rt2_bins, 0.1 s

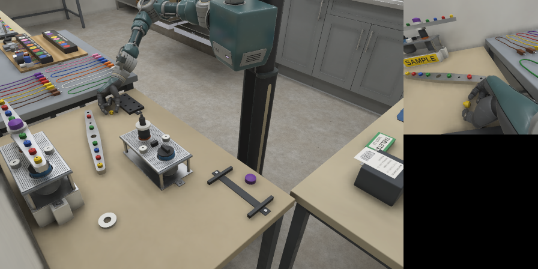R 529 -135 814, 9 70 -71, 99 -14 -2, 14, tips 15 27 124, 15 67 126, 6 44 74, -10 40 66, -21 39 59. Base. Camera 666 937 1458, -36 -71 -60, -89 46 -1

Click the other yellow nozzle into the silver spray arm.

0 128 128 128 128 128 128 230 128 132 128 128 124 128 128 128 128 128 128 128 128 128 128 128 128 128
